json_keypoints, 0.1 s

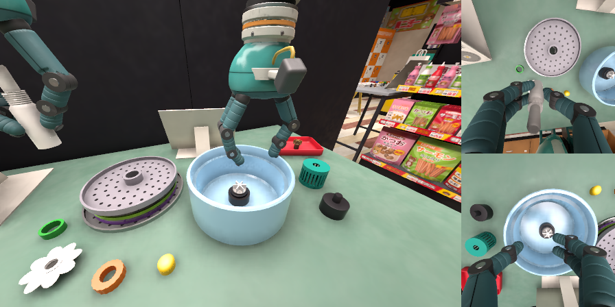R 409 -100 124, 1 0 -100, -1 100 0, 46, tips 0 -32 146, 12 31 147, -12 31 147. L 416 180 192, 0 0 -100, 1 -100 0, 11, tips 0 14 144, 12 -13 146, -12 -14 146. Base. Head -11 30. Camera 196 -16 249, 85 -16 -50, -19 -98 0
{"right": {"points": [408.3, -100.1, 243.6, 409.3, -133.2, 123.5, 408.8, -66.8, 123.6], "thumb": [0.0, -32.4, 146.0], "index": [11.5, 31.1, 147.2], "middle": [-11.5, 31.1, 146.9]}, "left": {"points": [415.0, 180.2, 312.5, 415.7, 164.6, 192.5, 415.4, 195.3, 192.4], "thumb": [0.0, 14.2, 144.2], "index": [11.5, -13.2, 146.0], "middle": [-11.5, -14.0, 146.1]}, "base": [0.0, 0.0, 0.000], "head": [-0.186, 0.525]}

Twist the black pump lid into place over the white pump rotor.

{"right": {"points": [392.9, -148.1, 249.9, 393.5, -187.1, 129.9, 392.8, -109.2, 129.9], "thumb": [0.0, -37.8, 145.8], "index": [11.5, 37.4, 147.0], "middle": [-11.5, 37.0, 146.7]}, "left": {"points": [414.7, 179.8, 313.6, 415.5, 169.5, 193.6, 415.3, 189.7, 193.5], "thumb": [0.0, -9.0, 131.9], "index": [11.5, 4.9, 137.9], "middle": [-11.5, 5.6, 136.8]}, "base": [0.0, -0.2, 0.000], "head": [-0.184, 0.524]}
